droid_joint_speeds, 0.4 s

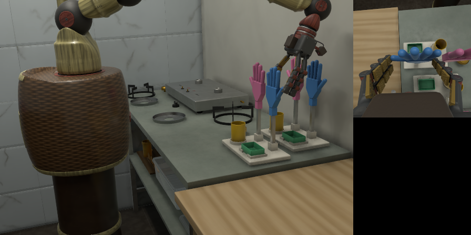R joints 16 67 3 45 -12 91 158, 700 -255 1056, -46 -8 -88, -14 99 -1, 100. Torso joints 379. Base. Camera 216 -1432 1322, 11 96 -27, 99 -13 -5

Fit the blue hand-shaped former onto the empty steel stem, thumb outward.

[0.00, -0.01, -0.01, -0.01, -0.01, 0.02, 0.03, 0.09, 0.000, 0.000, 0.000, 0.000]
